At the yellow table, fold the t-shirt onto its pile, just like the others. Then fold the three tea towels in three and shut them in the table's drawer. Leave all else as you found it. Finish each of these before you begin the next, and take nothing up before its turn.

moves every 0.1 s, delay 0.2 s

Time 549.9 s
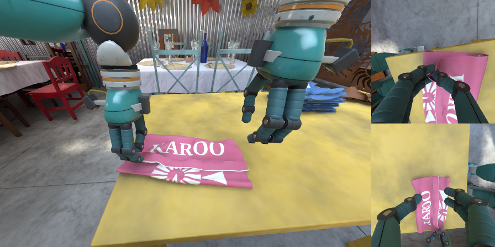C535 R533534299493600502497502400037t500472646i512527647m488527646e606461274 L471551300498599487514513598000t500505647i512497648m488495647e404481280 E500535

R507486503503498511500t500504499i500497499m500497499 L503466504509496498500e493478500
R507486503502499512500t500513497i500490498m500490498 L504466505508497498500
R506485503502500512500t500502500i500499500m500499500 L505467505506497497500
R505485504501500512500t500508498i500493499m500494499 L506467506505498497500
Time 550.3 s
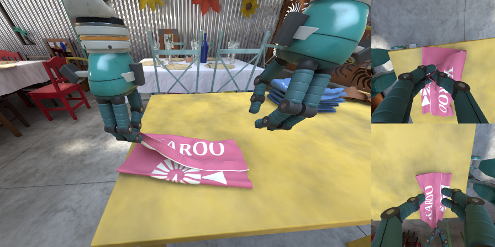C535 R535528300476597505498505400024t500480644i512521645m488521645e616459266 L473536302501600501509499600000t500504647i512497648m488495647e401472280 E500535

R505485505501499512500t500494502i500503501m500503501 L507467507504498497500
R505485506501499512500i500503501m500502501 L507467507504498497500
R504485505501500512500 L508467507504498497500
R504485505501500513500 L509467508504498497500
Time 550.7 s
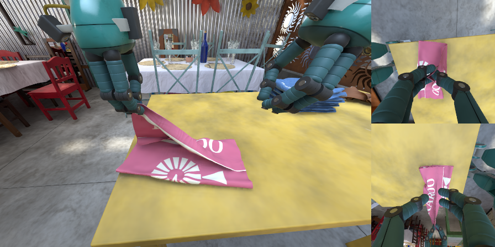C535 R537520303457590507498507400025t500478645i512521646m488521646e623459258 L476520305506599509505491599000t500504647i512497648m488495647e401465280 E500535

R504486505501500513500 L509468507504498497500
R504486506501500512500 L509468507504498497500
R503486506501499512500 L508467508504497497500
R502487505501499512500 L508468507504497497500e504482499
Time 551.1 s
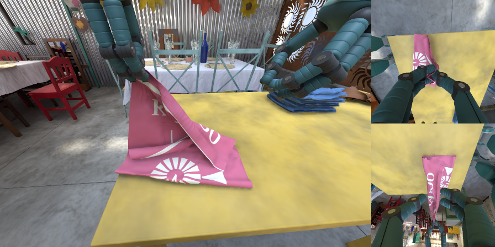C535 R538515305443582508496507400027t500477645i512522646m488521646e627459251 L479507308510598514502485599000t500504647i512497648m488495647e402458281 E500535

R502488505501500512500 L507467506505498497500e503481499
R502488504500501512500 L507466506505498497500e503482499
R501490503500501511500 L506468506504498497500
R501487504500502510500 L506465507504499498500
